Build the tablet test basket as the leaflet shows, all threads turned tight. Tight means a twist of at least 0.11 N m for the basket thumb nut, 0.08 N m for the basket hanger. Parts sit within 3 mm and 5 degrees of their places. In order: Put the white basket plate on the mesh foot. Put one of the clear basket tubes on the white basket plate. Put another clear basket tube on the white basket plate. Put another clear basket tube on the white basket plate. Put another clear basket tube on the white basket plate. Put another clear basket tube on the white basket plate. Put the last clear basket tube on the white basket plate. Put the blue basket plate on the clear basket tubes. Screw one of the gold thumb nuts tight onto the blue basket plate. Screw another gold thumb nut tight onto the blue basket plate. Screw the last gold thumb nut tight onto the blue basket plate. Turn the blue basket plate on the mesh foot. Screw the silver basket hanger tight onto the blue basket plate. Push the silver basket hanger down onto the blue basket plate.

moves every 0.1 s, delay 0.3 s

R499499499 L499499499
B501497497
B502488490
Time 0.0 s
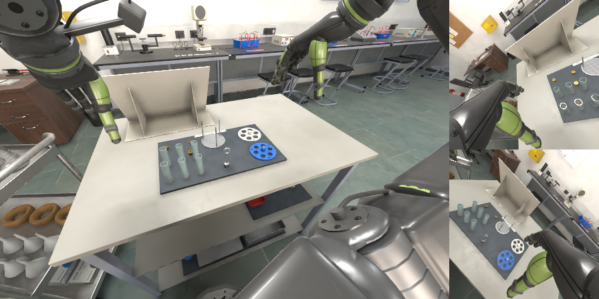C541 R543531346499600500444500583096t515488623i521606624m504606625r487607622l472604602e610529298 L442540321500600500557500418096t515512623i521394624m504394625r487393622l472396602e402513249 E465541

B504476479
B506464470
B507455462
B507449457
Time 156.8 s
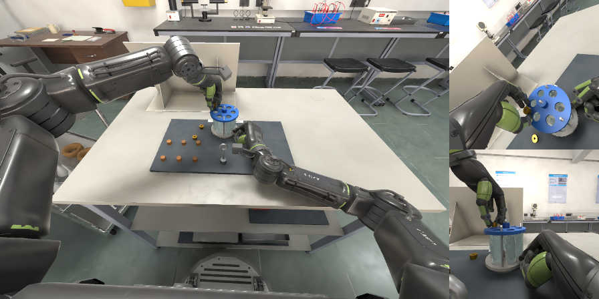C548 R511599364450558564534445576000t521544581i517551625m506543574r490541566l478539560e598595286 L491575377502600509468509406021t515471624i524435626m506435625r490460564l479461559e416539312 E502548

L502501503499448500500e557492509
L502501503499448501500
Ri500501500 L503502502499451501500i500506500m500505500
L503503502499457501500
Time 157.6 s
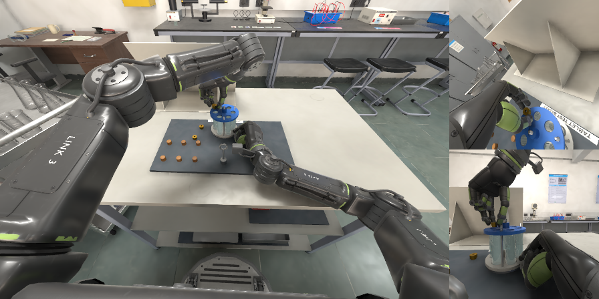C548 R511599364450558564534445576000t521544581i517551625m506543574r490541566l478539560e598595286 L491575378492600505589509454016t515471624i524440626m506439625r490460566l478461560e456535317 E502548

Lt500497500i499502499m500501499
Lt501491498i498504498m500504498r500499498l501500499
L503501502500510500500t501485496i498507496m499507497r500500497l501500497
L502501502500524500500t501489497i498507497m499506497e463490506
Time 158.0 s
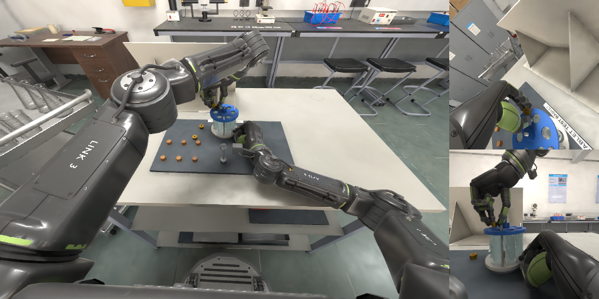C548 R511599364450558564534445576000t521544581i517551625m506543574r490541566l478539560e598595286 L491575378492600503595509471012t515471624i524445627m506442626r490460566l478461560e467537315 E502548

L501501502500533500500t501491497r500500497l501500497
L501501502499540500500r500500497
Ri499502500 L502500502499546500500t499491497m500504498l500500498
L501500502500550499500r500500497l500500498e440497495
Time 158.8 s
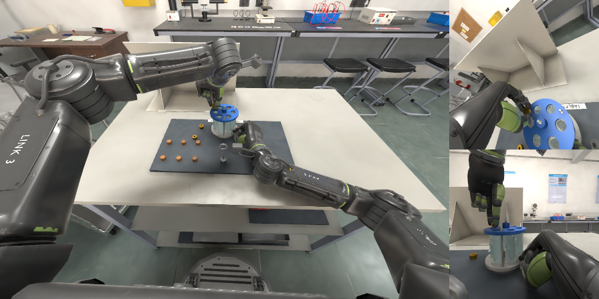C548 R511599364450558564534445576000t521544581i517551625m506543574r490541566l478539560e598595286 L491575378497600509534509406009t516468624i523445626m506444624r490460560l479460554e436534317 E502548

L500500503500546499500m500507497r499499499
L500500504500543499500t499487496l500499499
L500501504500542499500
L500501505499541500500t499488496i499507497m500506497r500499499
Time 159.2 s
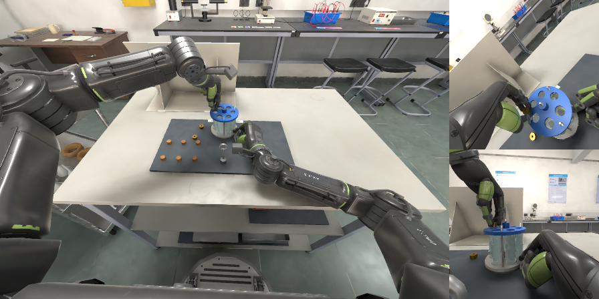C548 R511599364450558564534445576000t521544581i517551625m506543574r490541566l478539560e598595286 L491576377503600508462508408008t516467623i524445625m506444625r490459557l479459552e417538313 E502548

L501501505499542500500t500495499i499503499m500502499
L501501505499544499500t500501500i500499500m500499500r500501500l500501500
L501501504499535499500t500503500i499498500m500497500r500501501
L501501503499518499500t499504500i499497500m500495500
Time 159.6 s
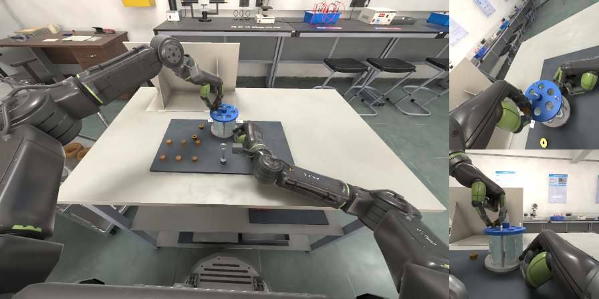C548 R511599364449558564534445576000t521544581i517551625m506543574r490541566l478539560e598595286 L491575377507600505415508447008t516468623i524445625m506444625r490458556l478458551e414545312 E502548

L502501502499495500500m500496500
L502502503499472501500i500499499
L502502503499460501500t500498500
L502501502500457500500
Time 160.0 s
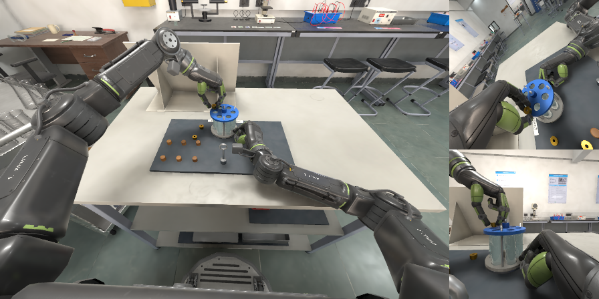C548 R511599364450558564534445576000t521544581i517551625m506543574r490541566l478539560e598595286 L491575377509600502402510483016t516471624i523440626m506440625r490459557l478459551e424549316 E502548

L503500502500457500500
L503501502500457500500
L503501503500458500500
L503501503499457500500e519480505
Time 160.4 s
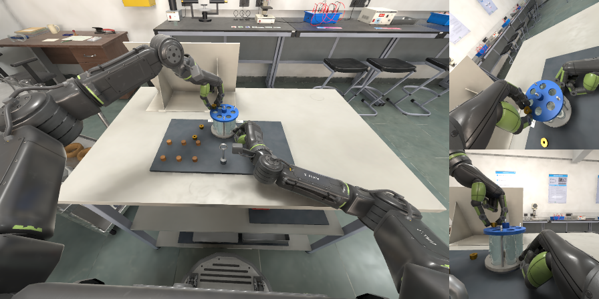C548 R511599364450558564534445576000t521544581i517551625m506543574r490541566l478539560e598595286 L491575377506600507427509433016t516470624i524440625m506439625r490459557l478459551e415546313 E502548

L503501503499453500500
L503500503500449500500
L503501503500448500500
L503501503499448501500t500498499e554492508
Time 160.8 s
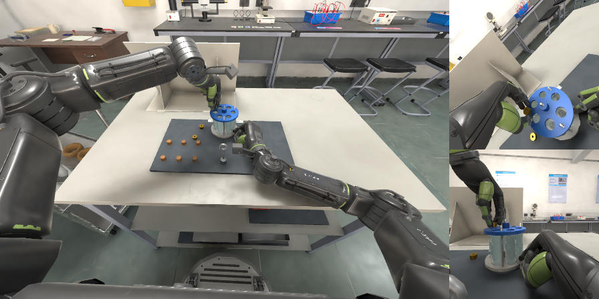C548 R511599364449558564534445576000t521544581i517551625m506543574r490541566l478539560e598595286 L491576378502600508481509402016t515470624i524440625m506439625r490459557l478459551e417539313 E502548

L502502503499448501500
L502501503499449501500t500501500i500503500m500504500r500501509l501502508
L502503502499455501500t500502501
L503502502499462501500i500503500m500504500
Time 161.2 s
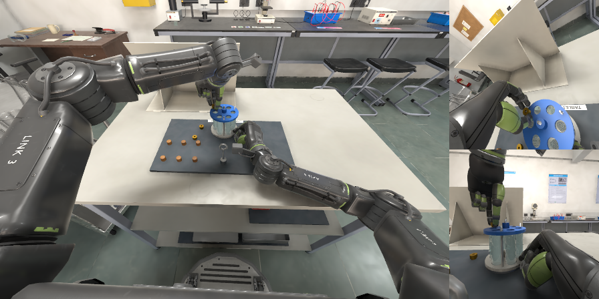C548 R511599364449558564534445576000t521544581i517551625m506543574r490541566l478539560e598595286 L491575378496600508553509416016t515470624i524440625m506439625r490459557l478459551e436534317 E502548

L503502502499471501500i500504500m501500500
L503502502499485500500
Li500504500
Lt500495499i499501500m499503499
